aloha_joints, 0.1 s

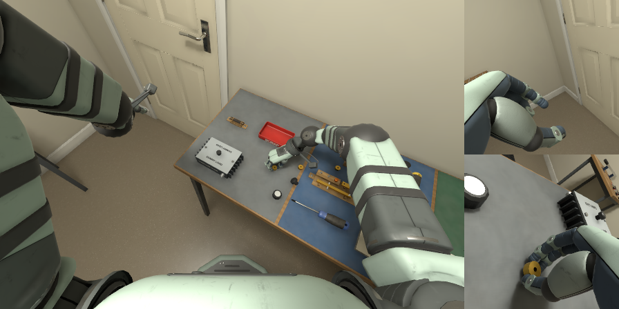R joints 84 10 -7 49 -54 -33 -74, 515 -170 17, 0 0 -100, -11 99 0, 12, tips 13 26 104, 20 52 105, 5 50 105, -8 36 47. L joints 151 -7 -1 128 20 27 70, 541 262 329, 53 -19 -83, -56 -81 -18, 18, tips 13 -18 105, 13 -61 106, 6 -37 62, -9 -34 55. Torso joints 829. Base. Head 0 58. Camera 124 -1 746, 53 0 -85, 0 -100 0
[2.640, -0.115, -0.010, 2.226, 0.355, 0.464, 1.217, 0.22, 0.013, -0.018, 0.105, 0.013, -0.061, 0.106, 0.006, -0.037, 0.062, -0.009, -0.034, 0.055, 1.464, 0.171, -0.122, 0.848, -0.945, -0.568, -1.298, 0.15, 0.013, 0.026, 0.104, 0.020, 0.052, 0.105, 0.005, 0.050, 0.105, -0.008, 0.036, 0.047, 0.829, 0.000, 0.000, 0.000, 0.001, 1.013]

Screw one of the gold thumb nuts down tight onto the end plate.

[2.640, -0.115, -0.011, 2.227, 0.355, 0.464, 1.217, 0.22, 0.013, -0.018, 0.105, 0.012, -0.061, 0.105, 0.006, -0.037, 0.062, -0.009, -0.034, 0.055, 1.542, 0.156, -0.158, 0.939, -0.961, -0.545, -1.298, 0.00, 0.014, 0.038, 0.100, 0.018, 0.045, 0.103, 0.005, 0.044, 0.103, -0.008, 0.035, 0.048, 0.829, 0.000, 0.000, 0.000, -0.002, 1.011]
